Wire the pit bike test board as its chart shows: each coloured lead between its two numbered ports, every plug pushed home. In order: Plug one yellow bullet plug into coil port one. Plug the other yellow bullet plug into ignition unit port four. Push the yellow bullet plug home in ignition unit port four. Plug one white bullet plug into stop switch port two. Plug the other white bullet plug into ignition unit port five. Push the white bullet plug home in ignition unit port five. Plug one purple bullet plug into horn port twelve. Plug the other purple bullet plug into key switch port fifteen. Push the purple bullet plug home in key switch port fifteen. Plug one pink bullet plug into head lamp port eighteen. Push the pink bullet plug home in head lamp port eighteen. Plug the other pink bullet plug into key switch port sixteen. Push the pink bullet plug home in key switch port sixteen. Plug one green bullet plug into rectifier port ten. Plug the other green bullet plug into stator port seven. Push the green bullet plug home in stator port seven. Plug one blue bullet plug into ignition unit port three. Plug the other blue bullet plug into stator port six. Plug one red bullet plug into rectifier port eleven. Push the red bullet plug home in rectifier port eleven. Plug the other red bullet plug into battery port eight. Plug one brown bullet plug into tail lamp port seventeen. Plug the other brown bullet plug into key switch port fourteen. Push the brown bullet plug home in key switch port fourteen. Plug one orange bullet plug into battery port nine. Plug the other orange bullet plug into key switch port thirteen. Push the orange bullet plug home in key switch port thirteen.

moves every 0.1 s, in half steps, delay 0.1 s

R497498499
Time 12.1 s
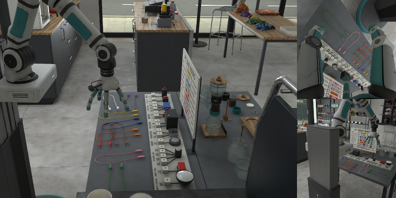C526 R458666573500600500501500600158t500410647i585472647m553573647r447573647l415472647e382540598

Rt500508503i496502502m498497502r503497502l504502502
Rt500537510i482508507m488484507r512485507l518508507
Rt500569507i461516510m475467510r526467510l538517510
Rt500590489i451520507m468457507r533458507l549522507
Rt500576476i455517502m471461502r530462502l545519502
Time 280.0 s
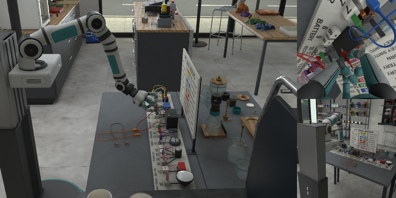C526 R516726681582555484554417488039t500528599i512498643m516521608r484521608l488498642e430596679

hold
hold
R503522498
R508544497
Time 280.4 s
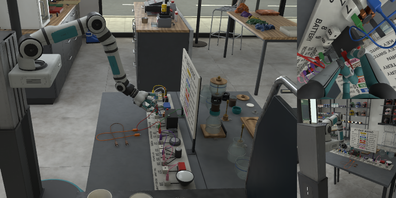C526 R517726681582555484554416488039t500528599i512498643m516521608r484521608l488498642e430596678

R505546497
R501534497
R496524498
R496518498
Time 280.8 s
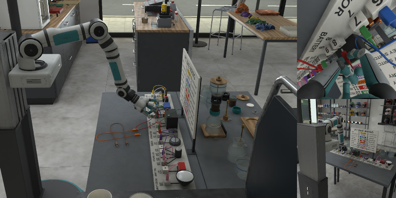C526 R518736681582555484554416488039t500528599i512498643m516521608r484521608l488498642e433606679

R497516499
R499512498
R498512497
R498512497
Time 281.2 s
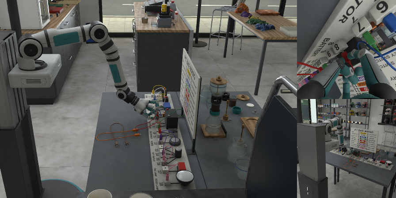C526 R518739681582555484553416488039t500528599i512500642m516521608r484521608l489500641e433609679

R498510497
hold
hold
R498508494500488500500
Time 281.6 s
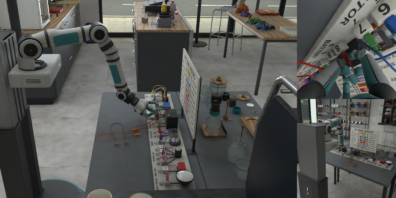C526 R518740681582555484553416488038t500528600i512501642m516521608r484521608l489501640e433610679

R499512491500474500500
R499512491501468502500
R499512491501468502500
R497506492501466502500
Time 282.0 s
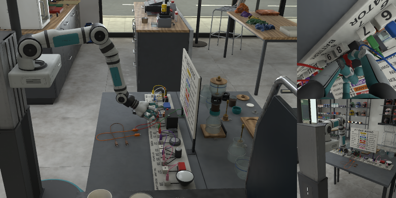C526 R518741681584554501554416500039t500528599i512501642m516521608r484521608l489500640e436610672

R496504493501464502500
R496506493500466500500
R496506493500472500500
R496506498501488502500
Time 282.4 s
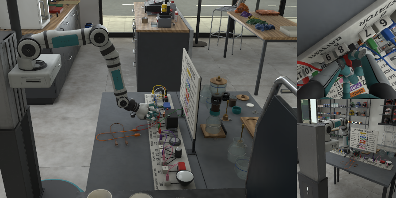C526 R518741680582554519553416511038t500528600i513502642m516521608r484521608l489501640e437610664

R497506499501508502500
R497506502500524500500
R498506504498534501500
R498506504499536503500
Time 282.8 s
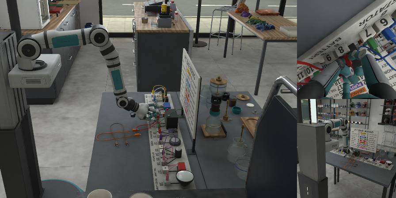C526 R518742680584554509554416505039t500528599i512503641m516521608r484521608l489501640e437610668

R498506504501538502500
R497508502500538500500
R497510502498534501500
R496512501
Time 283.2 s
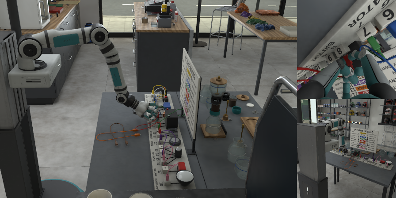C526 R518742681583554487553416490038t500528600i512503641m516521608r484521608l489502640e434612678

R496512498499498503500
R497504495501484502500
R497496492501478502500
R497492492500476500500
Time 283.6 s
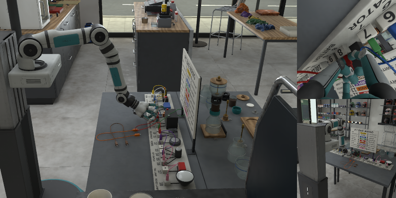C526 R518742681583555492554416493039t500528599i513502642m516521608r484521608l489501640e435612677

R497492495500478500500
R497494495500486500500
hold
hold
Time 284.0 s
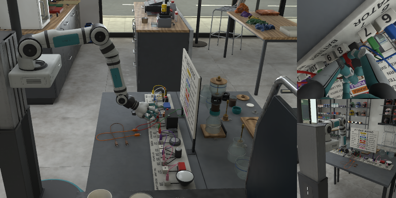C526 R518742681584555502555416501039t500528599i514499643m516521608r484521608l490498641e436610671

Ri506498500l494498500
Ri505497500
Ri505497500
Ri505497500l494498500
